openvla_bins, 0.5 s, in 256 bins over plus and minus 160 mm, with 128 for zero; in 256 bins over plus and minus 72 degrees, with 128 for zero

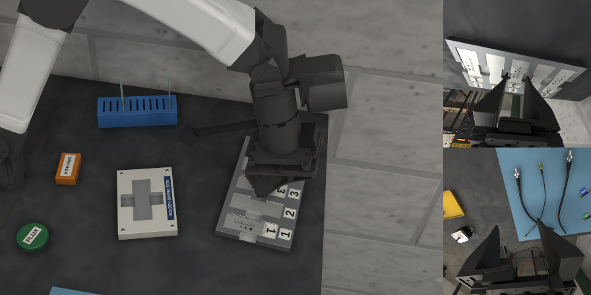R -85 436 401, -13 68 72, 15 -71 69, 75. L 63 54 907, 21 72 66, 25 -69 68, 35. Camera 711, 5 -69 -73

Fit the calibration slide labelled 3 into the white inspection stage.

128 128 128 128 128 128 255 127 129 129 128 128 128 101
